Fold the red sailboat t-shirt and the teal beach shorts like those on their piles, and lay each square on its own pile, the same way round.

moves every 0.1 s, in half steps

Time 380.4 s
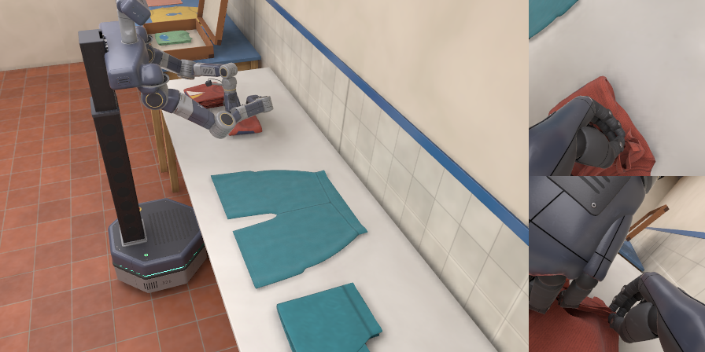C538 R481799768486591540471458586000t516544622i521558625m504555624r487553622l472555610e454756665 L453797754486591540471458586000t516455621i521444624m504444623r487446622l472444610e398758803

Rt501508497i500492497m500498499r500499500l500498500
Rr500499500 Lm500501500r500501500
hold
Ri499492498 Lt501496499
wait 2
Rr500499500 Ll500501500
Rm500498500
Li500505499
Rt501509497
Ri500492497l500499500 Lr500501500
Lm500501500
Ri499491497m500498499r500499500 Ll500501500
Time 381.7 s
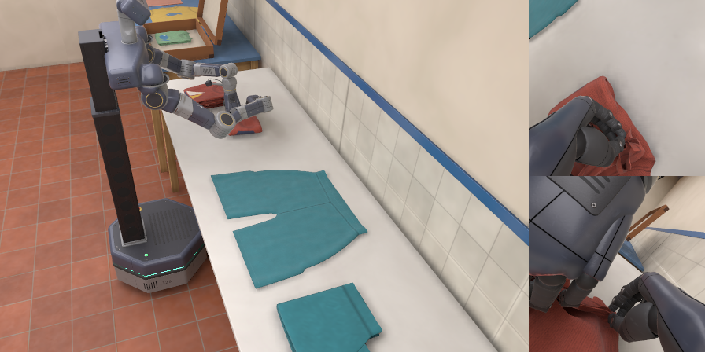C538 R481799768486591540471458586000t516544623i521557626m504554625r487551622l472553610e454756665 L453797754486591540471458586000t516454621i521445625m504445624r487447622l472445610e398758803

R498498499i499491497 L498498499498500499500t501495498
R498494499494500498500 L497494501494500498500
R498492499489500496500 L497490503491500497500
R496490501487500496500 L496490505487500496500
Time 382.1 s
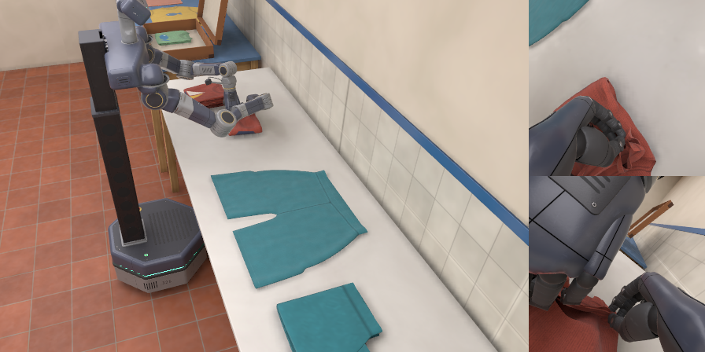C538 R481798768488593535470463588000t516544623i521557626m504554625r487550622l472553610e455754665 L453796754488593535470463588000t516454621i521445625m504446624r487447622l472446610e397759804

R496488501485500495500 L496488505485500493500
R496488501483500494500 L496486507484500492500t499509504i500498501m500498502r500501500l500501500
R495488503483500494500 L494486504481500494500t499505503i500503501m500502502r500506500l501505500
R495488503483500494500e514464515 L496488505481500494500t500502502
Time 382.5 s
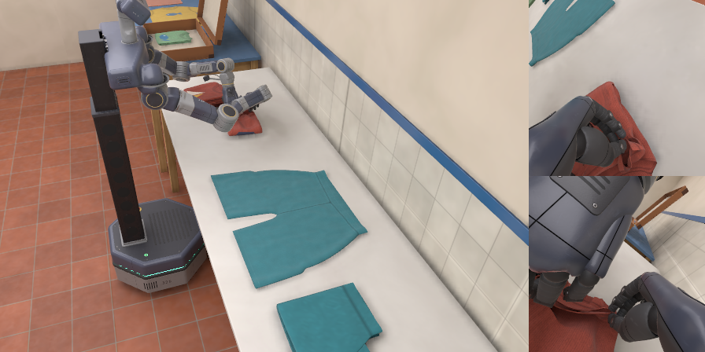C538 R481796768492597523469476592000t516544623i521557626m504554625r487550622l472553610e457748667 L453793755493597522468476592000t515460624i521445626m504446626r487451622l472449610e391763806

R497488501482500492500 L496486507483500494500t500497501i500506500m500505500
R498488499482500492500t501510496 L496486507483500494500t500496501i500506499m500506500
R496490501487500496500 L497490503487500496500t500497499i500504499m500502499r500496500l500497500
L497496501494500498500
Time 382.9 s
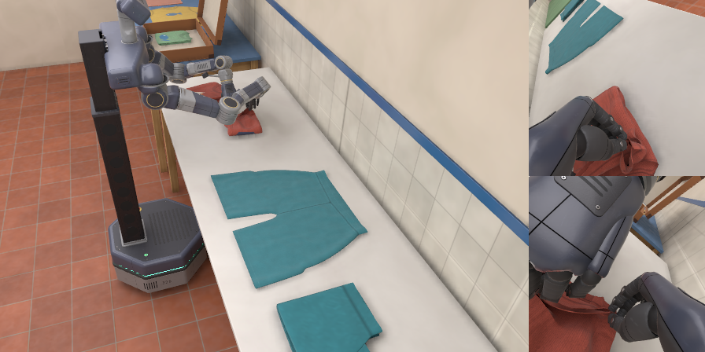C538 R481794768496599511468488594000t516544623i521557626m504554625r487550622l472553610e460741670 L452791756496599512468488594000t515459625i521448626m504450625r487451622l473449610e386766806

L498498499498500499500i500502499m500499499
R501498496500500500500 Lt501494499i499503499m500501500
R499498497 Lt501493499i499504499
Lt501494499
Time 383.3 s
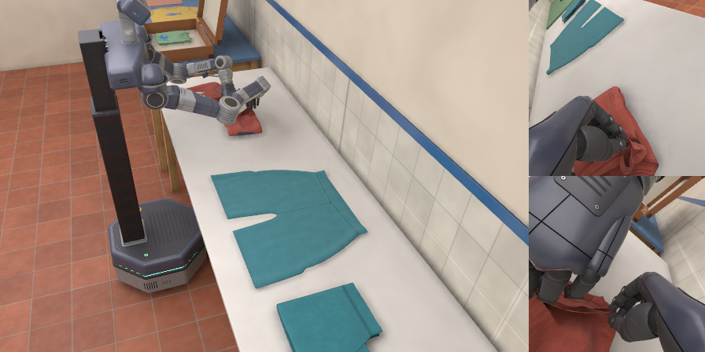C538 R481794768496599511468488594000t516544623i521557626m504554625r487550622l472553610e460741670 L453791756496599511468488594000t515457625i521448626m504450626r487449622l473448610e385766806

Lt500497499i500503499m500501500
R499498497 Lt500498499i500502499
Lm500500499
Lt501497499
Lt501496499i500501500
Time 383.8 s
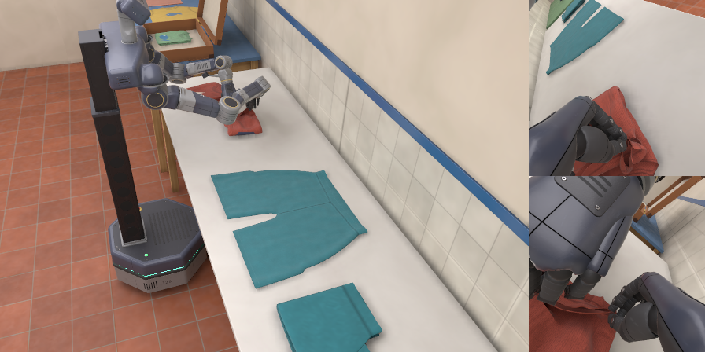C538 R481794768496599511468488594000t516544623i521557626m504554625r487550622l472553610e460741670 L452791756496599511468488594000t514460625i521450625m504450625r487449622l473448610e385766806

Lt501495498
Lm500501500
Lt501495498i500502499
Lt501495499
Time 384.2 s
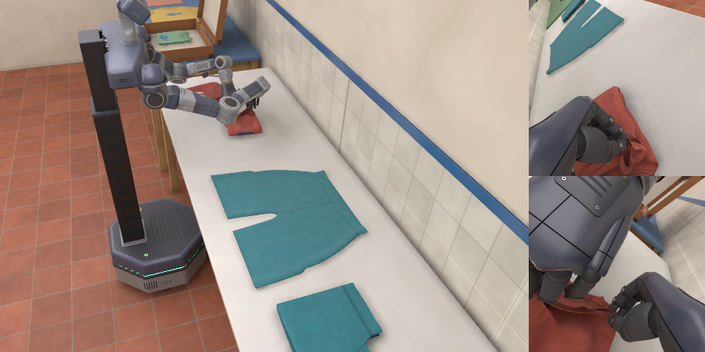C538 R481794768496599511468488594000t516544623i521557626m504554625r487550622l472553610e460741670 L452791756496599511468488594000t514459624i521449626m504450625r487449622l473448610e385766806

hold
Lt501495499
Lt501496499i500499500
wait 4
Lt501497498
hold
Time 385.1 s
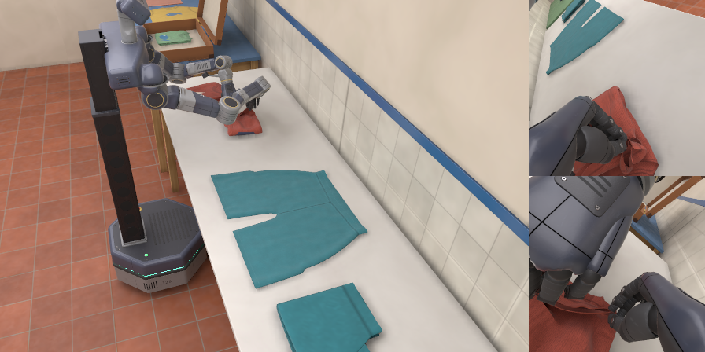C538 R481794768496599511468488594000t516544623i521557626m504554625r487550622l472553610e460741670 L452791756496599511468488594000t514460625i521451625m504450625r487449622l473448610e385766806

Lt500496498
Lt501494499
Lt501494499i501500500
Li500499500
Lt501497499
Li500498500
hold
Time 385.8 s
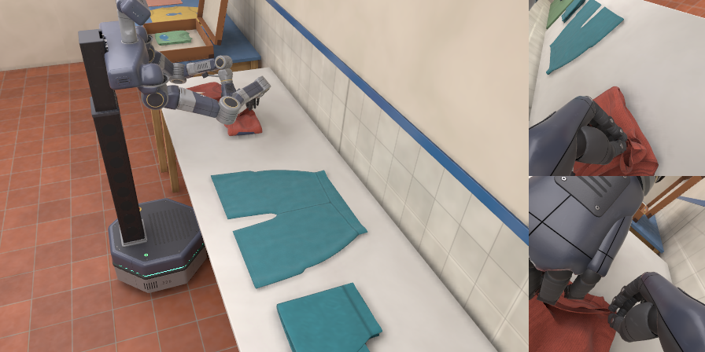C538 R481794768496599511468488594000t516544623i521557626m504554625r487550622l472553610e460741670 L452791756496599511468488594000t514460624i522451625m504450625r487449622l473448610e385766806

Lt500496498i501499500
hold
hold
Lt501495499i500499500
Lt501494499
Li500499500
Lt501496499i500498500
Lt501497499
Li500498500
hold
hold
hold
hold
hold
Lt500496499
hold
hold
Lt501497499
hold
hold
hold
Lt501496499
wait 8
Lt500497499
hold
hold
Lt501496499
hold
hold
hold
hold
hold
hold
hold
Li501498500
hold
hold
Lt500497499
hold
hold
hold
R497498501496500499500 L498498499494500498500t501496499i500498500
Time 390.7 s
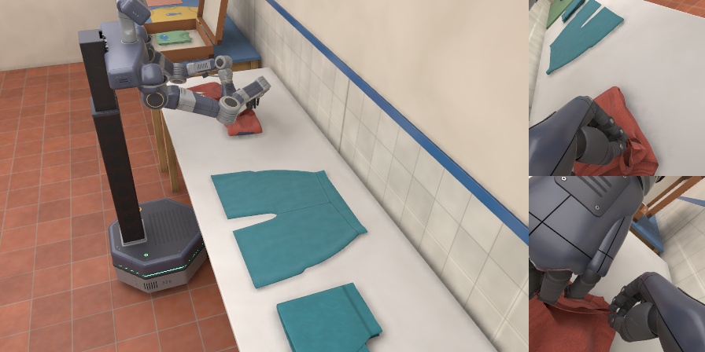C538 R481794768496599511468488594000t516544623i521557626m504554625r487550622l472553610e460741670 L452791756496599511468488594000t513460624i522451625m504450625r487449622l473448610e385766806

R496498505492500497500 L498498499489500496500
R496500507491500497500 L497498501487500496500
R495500509489500496500 L496498501485500495500
R495500509487500496500 L497498501483500494500
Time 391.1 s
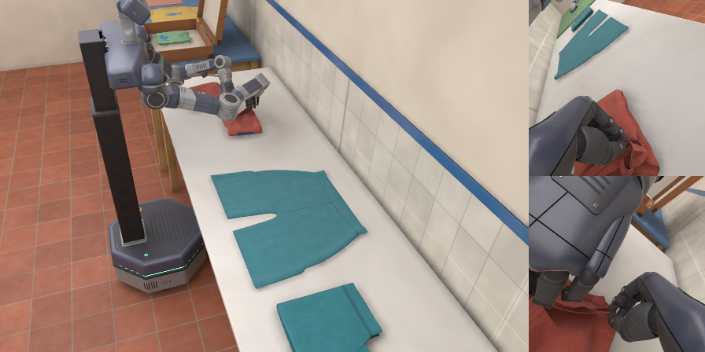C538 R481794769498600504468495595000t516544623i521557626m504554624r487550622l472553610e460738674 L452791756499600501468499595000t514460624i522451625m504450625r487449622l473448610e381769805

R494500511487500494500 L497498501481500494500
R494500511485500493500 L497498501480500491500
R494500511485500495500 L497498501480500491500
R494500513485498495500 L497498501481500494500
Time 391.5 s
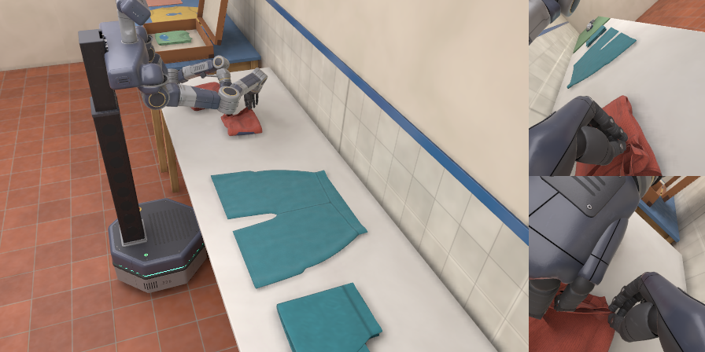C538 R480794772502600493468507594000t516544623i521557626m504554624r487550622l472553610e459734682 L452791756505599486468515594000t514460624i522451625m504450625r487449622l473448610e376774803

R494502513485498493500 L497498501481500494500
R494506513487500496500 L497498501479500493500
R494508513487500496500 L497498501479500493500
R494512511487500494500 L498500499483500494500
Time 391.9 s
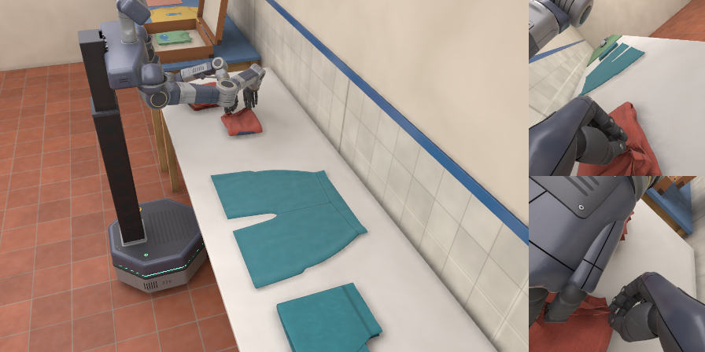C538 R479796775506598482468519593000t516544623i521557626m504554624r487550622l472553610e456732691 L452790756510595471469531590000t514460624i522451625m504450625r487449622l473448610e371777800

R494514511489500494500 L497498501485500495500
R497514509491500497500 L498498499487500496500
R496512507492500497500 L496500499489500496500
R497506501494500498500 L498500499492500497500
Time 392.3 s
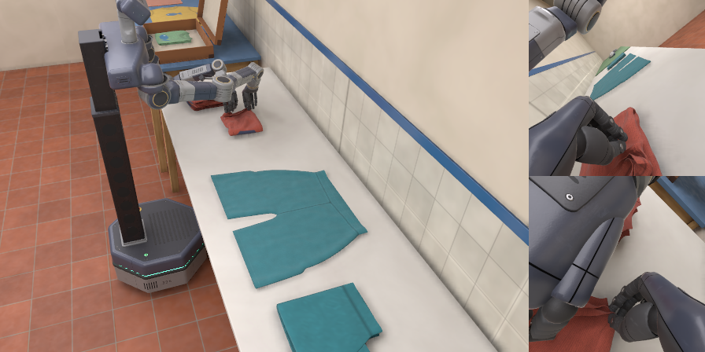C538 R479799777508596475468527591000t516544623i521557626m504554624r487550622l472553610e452731699 L452790756514591461470541586000t514460624i522451625m504450625r487449622l473448610e369780797

R499500497 L499498497
Li500498500
hold
hold
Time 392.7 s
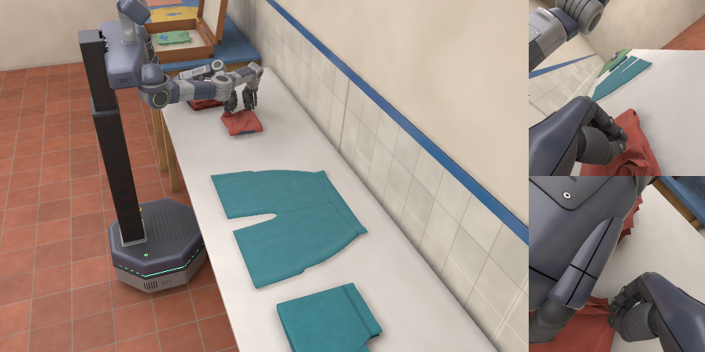C538 R479799777509596473468528591000t516544623i521557626m504554624r487550622l472553610e451731700 L452790756514591460470543586000t514460624i522451625m504450625r487449622l473448610e369780797

Lt500497499
hold
hold
hold
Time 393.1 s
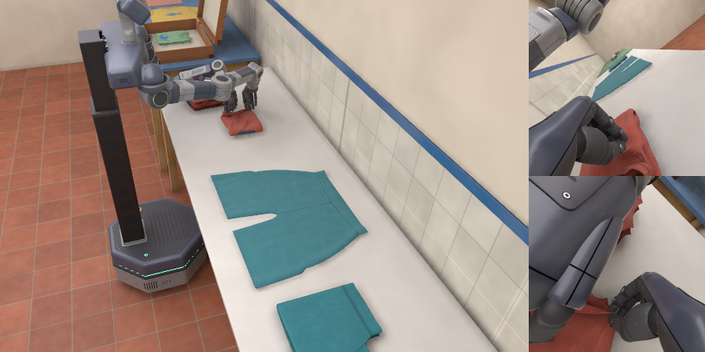C538 R479799777509596473468528591000t516544623i521557626m504554624r487550622l472553610e451731700 L452790756514591460470542586000t513460624i521451625m504450625r487449622l473448610e369780797

hold
hold
Lt501496499
hold
hold
hold
hold
Lt501497499
hold
hold
Lt501496499
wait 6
R497498497503500499500t501507497i499493497m501499499r500501500l500501500
Rt500499499i500499498m500504500r500507500l500506500
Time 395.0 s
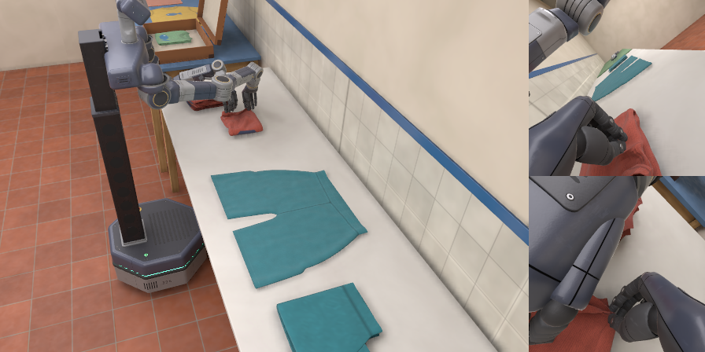C538 R479799777509596474469527591000t516543623i521557625m504554624r487551622l472553610e451731700 L452790756514591460470542586000t514460624i521451625m504450625r487449622l473448610e369780797

R499496497502500501500t500489501i500505500m500509501r500511500l500509500
Rt500486502i500507500m500510501r501508499l500510500
R496496499504500501500t500487502i500507501r500509500
R496496499t499494501l500506500
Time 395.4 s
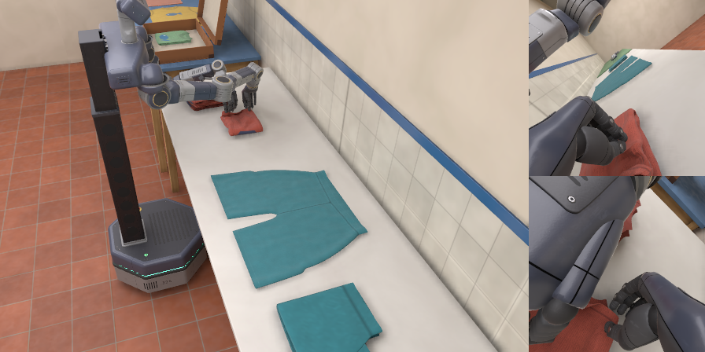C538 R479799777508597476468525591020t515530624i521564625m504564625r488563621l472564610e452731699 L452790756514591460470542586000t514460624i521451625m504450625r487449622l473448610e369780797

R499496497502500501500i500501500
R499494497504500501500t500499500i500501500m500501500r500502500l500503500 Lt500497499
R504478501509500503500
R507462504515500505500t500498500i500502500m500502500r500502500l500502500
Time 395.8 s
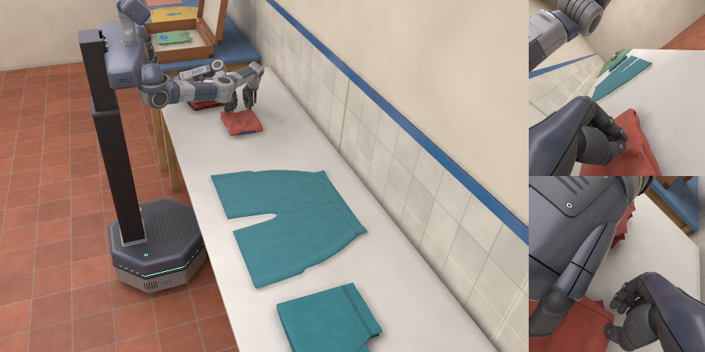C538 R480795778507598481468520592022t515528624i521565625m504565625r487566621l472568610e453731697 L452790756514591460470542586000t513460624i521451625m504450625r487449622l473448610e369780797

R509456505517500506500e512488483
R511458499517502506500t500498500i500502500m500502500l500502500e515490480
R513460492513504504500i500501500r500501500e516490478
R517464480508504503500t500498500i500501500m500501500r500501500l500502500 Lt501496499
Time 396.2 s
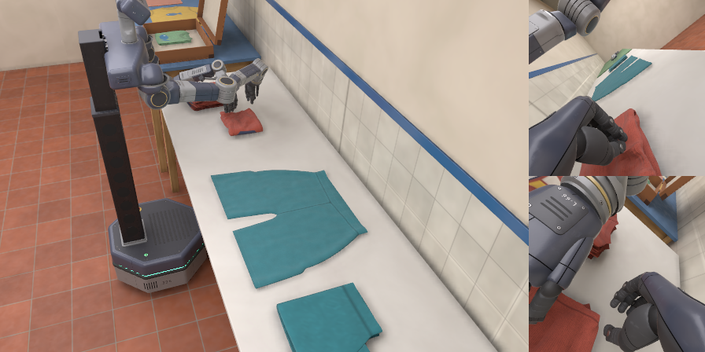C538 R482787778503600491469509595026t515526624i521567625m504568625r487568621l472570610e456729692 L452790756514591460470542586000t513460624i521451625m504450625r487449622l473448610e369780797

R523468463506504502500t500499500r500501500
R527468450508506503500t500498500i500501500m500501500r500502500
R532470435508506503500i500501500m500501500r500501500
R531472426506506502500t500498500i500502500m500502500r500502500l501501500 Lt501497499
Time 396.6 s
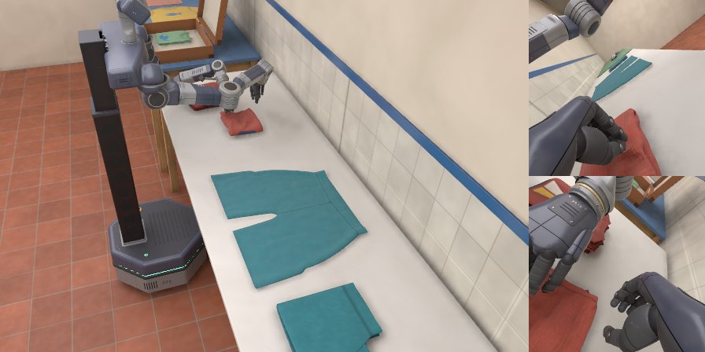C538 R489780767501600496473504596029t515525624i521569625m504569625r487569622l472571610e461728679 L452790756514591460470542586000t513460624i521451625m504450625r487449622l473448610e369780797

R528476421506506502500r500501500e517498423
R526478422506506502500e511498423
R521480425504512501500e506500424 Lt501496499
R516482427502518501500e502500425
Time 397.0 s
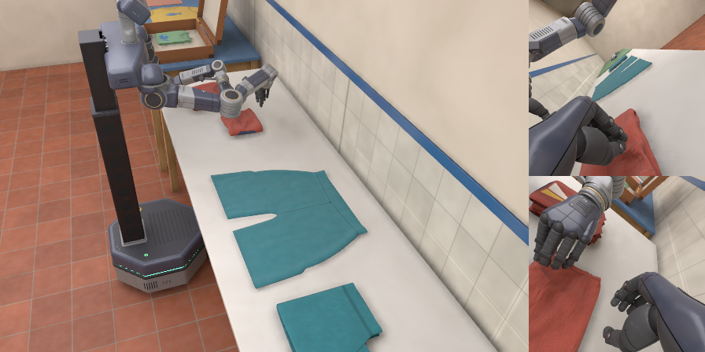C538 R494776751500600500480500598031t515524624i521570625m504570625r487570622l473572610e464728661 L452790756514591460470542586000t513460624i521451625m504450625r487449622l473448610e369780797

R514482425500522500500e498496423
R511484422499524502500e494496424
R510486419499524502500e488496422
R510486419500522500500e485492425
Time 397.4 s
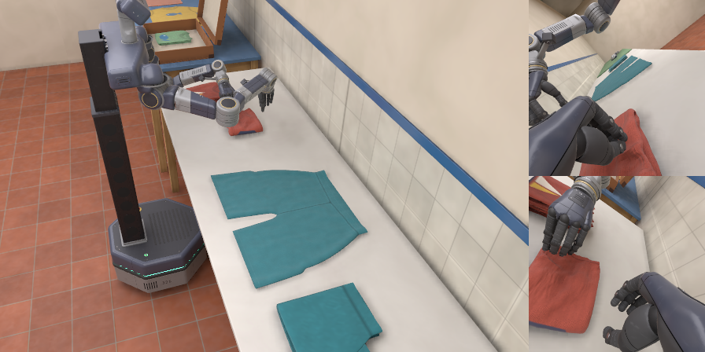C538 R497773733500600500498500600031t515524624i521570625m504570625r487570622l473572610e462727643 L452790756514591460470542586000t513460624i521451625m504450625r487449622l473448610e369780797

R511486417500522500500
R509488417500524500500
R506490418500524500500
R504490417500524500500e469492435
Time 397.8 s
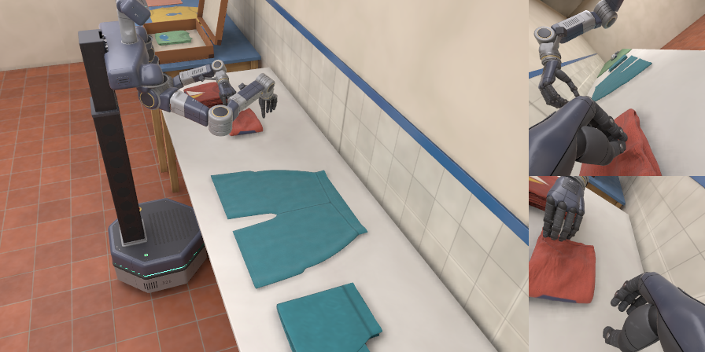C538 R499770715500600501516499599031t515524624i521570625m504570625r487570622l473572610e456727626 L452790756514591460470542586000t513460624i521451625m504450625r487449622l473448610e369780797

R504490419499524502500e465490436
R503492421499526502500e466490444
R501494422498528499500
R498494423498532499500
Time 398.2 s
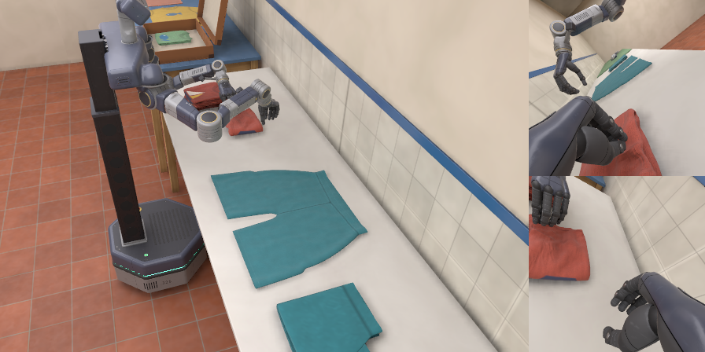C538 R500769700500600500534500594031t515524624i521570625m504570625r487570622l473572610e448725612 L452790756514591460470542586000t513460624i521451625m504450625r487449622l473448610e369780797

R493494426500534500500
R491494425500532500500e451488450
R489494427500532500500e450482454
R486494428500532500500
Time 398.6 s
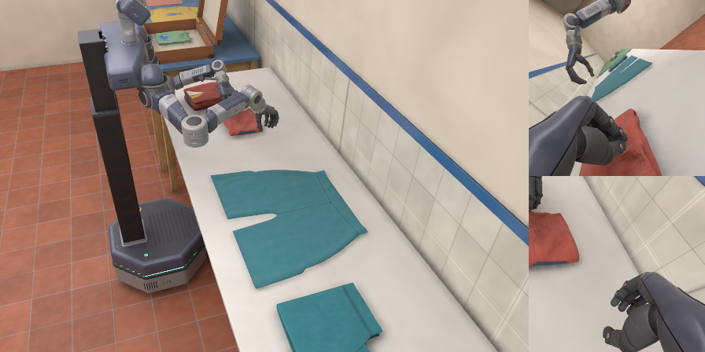C538 R498768681500600500559500581031t515524624i521570625m504570625r487570622l473572610e436722600 L452790756514591460470542586000t513460624i522451625m504450625r487449622l473448610e369780797

R483494431500530500500
R482496433499530502500
R481496437499528502500
R480496439498526499500e448486472
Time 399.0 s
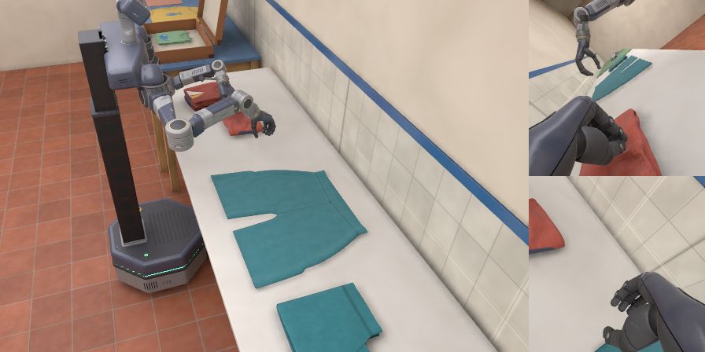C538 R495767668500600501574500567031t515524624i521570625m504570625r487570622l473572610e424721592 L452790756514591460470542586000t513460624i522451625m504450625r487449622l473448610e369780797

R480496441498526499500
R478498444500524500500
R479498449500522500500
R480498451500522500500
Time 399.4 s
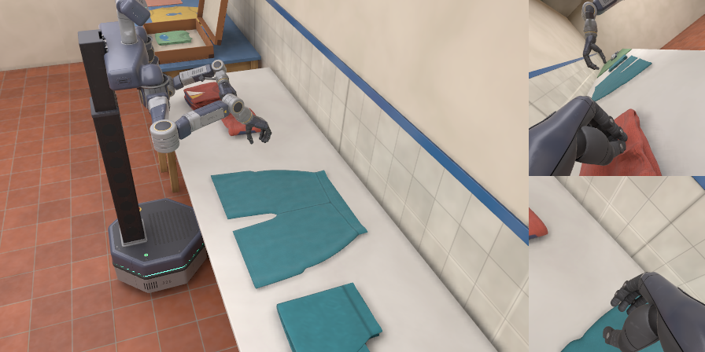C538 R491767654500600500586500551031t515524624i521570625m504570625r487570622l473572610e412720587 L452790756514591460470542586000t513460624i522451625m504450625r487449622l473448610e369780797

R481498456500520500500
R484498461499518502500e467488491
R490498478 Le498494506
R496498494
